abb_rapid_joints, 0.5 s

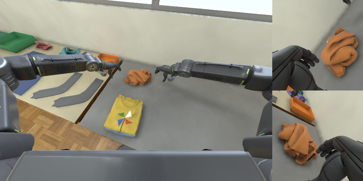R joints 94 54 -112 106 58 -28 39, 566 -164 931, 15 10 -98, 82 55 18, 66, tips 13 0 104, 18 78 105, 3 78 105, -11 79 102, -24 80 90. L joints 99 46 -120 95 82 -20 15, 598 145 932, 13 -11 -98, -74 64 -17, 65, tips 13 -1 104, 18 -78 105, 3 -78 105, -11 -79 102, -23 -80 90. Torso joints 724. Base. Head 0 54. Camera 127 0 1384, 58 0 -82, 0 -100 0
T_ROB_R: MoveAbsJ [93.8,53.8,-112.4,105.7,57.6,-28.1,38.7], vmax, fine, tool0;
T_ROB_R: g_MoveTo 65.5;
T_ROB_R: Set_thumb [12.5,0.1,104.3];
T_ROB_R: Set_index [17.8,78.1,105.1];
T_ROB_R: Set_middle [3.2,78.4,105.1];
T_ROB_R: Set_ring [-10.9,78.9,102.2];
T_ROB_R: Set_little [-23.6,79.6,90.0];
T_ROB_L: MoveAbsJ [98.8,45.5,-119.6,94.6,82.3,-19.7,15.5], vmax, fine, tool0;
T_ROB_L: g_MoveTo 65.3;
T_ROB_L: Set_thumb [12.9,-0.5,104.1];
T_ROB_L: Set_index [17.8,-78.5,105.5];
T_ROB_L: Set_middle [3.1,-78.4,105.1];
T_ROB_L: Set_ring [-10.8,-79.2,102.4];
T_ROB_L: Set_little [-23.3,-79.8,89.9];
Set_torso [724.5];
Set_base [0.0,0.0,0.0];
Set_head [0.0,54.5];

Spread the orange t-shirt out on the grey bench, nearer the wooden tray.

T_ROB_R: MoveAbsJ [87.4,50.1,-105.2,104.7,41.8,-36.4,56.8], vmax, fine, tool0;
T_ROB_R: g_MoveTo 62.7;
T_ROB_R: Set_thumb [12.6,1.7,104.3];
T_ROB_R: Set_index [17.8,76.7,105.1];
T_ROB_R: Set_middle [3.2,77.4,105.1];
T_ROB_R: Set_ring [-10.9,77.3,102.2];
T_ROB_R: Set_little [-23.1,78.9,90.1];
T_ROB_L: MoveAbsJ [92.5,42.9,-114.7,92.9,60.0,-23.2,39.5], vmax, fine, tool0;
T_ROB_L: g_MoveTo 61.3;
T_ROB_L: Set_thumb [12.9,-2.6,104.1];
T_ROB_L: Set_index [17.8,-75.9,105.4];
T_ROB_L: Set_middle [3.1,-75.9,105.1];
T_ROB_L: Set_ring [-10.8,-76.6,102.4];
T_ROB_L: Set_little [-23.2,-77.4,91.1];
